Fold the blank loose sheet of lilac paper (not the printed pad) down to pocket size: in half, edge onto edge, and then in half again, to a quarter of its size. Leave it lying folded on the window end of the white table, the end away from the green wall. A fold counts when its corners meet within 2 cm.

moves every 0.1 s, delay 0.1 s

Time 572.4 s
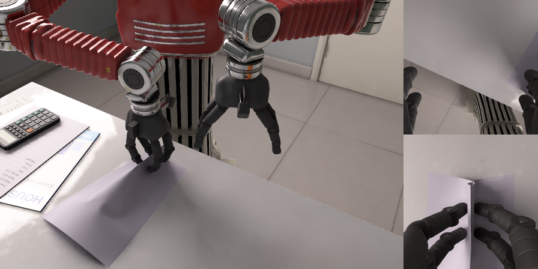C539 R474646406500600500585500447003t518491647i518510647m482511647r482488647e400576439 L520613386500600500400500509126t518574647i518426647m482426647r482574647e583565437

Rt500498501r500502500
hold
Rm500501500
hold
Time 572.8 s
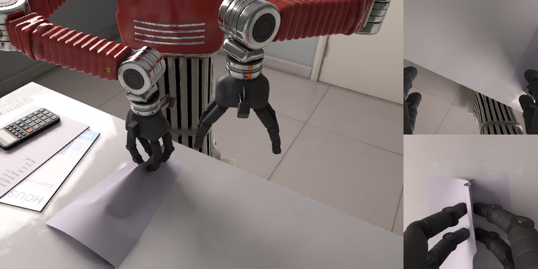C539 R474646406500600500585500447003t518490647i518510647m482509646r482491647e400576439 L520613386500600500400500509126t518574647i518426647m482426647r482574647e583565437

Rr500499500
Rt500502499i500498500m500498500r500501500
hold
hold
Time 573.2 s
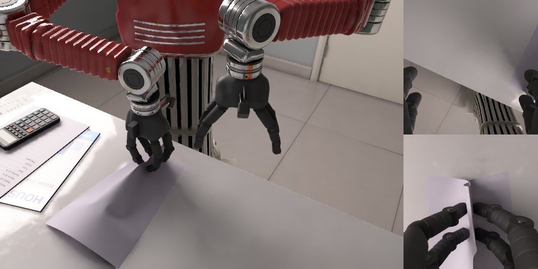C539 R474646406500600500585500447002t518491647i518509647m482509647r482491647e400576439 L520613386500600500400500509126t518574647i518426647m482426647r482574647e583565437

Rt500501500m500499500
hold
hold
hold
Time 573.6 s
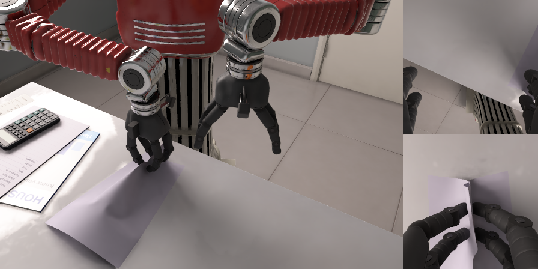C539 R474646406500600500585500447000t518492647i518508647m482509647r482491647e400576439 L520613386500600500400500509126t518574647i518426647m482426647r482574647e583565437

hold
hold
hold
Rt500483500i500509499m500509499r500491499
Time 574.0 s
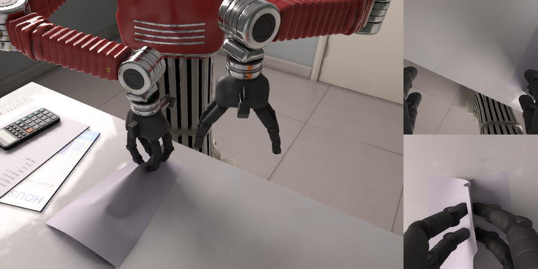C539 R474646406500600500585500447000t518492647i518508647m482509647r482491647e400576439 L520613386500600500400500509126t518574647i518426647m482426647r482574647e583565437

Rt500482500
Rt500481500i500510500m500510500r500490500
Rt500483500i500513501m500513501r500487501
Ri500514501m500513501r500487501
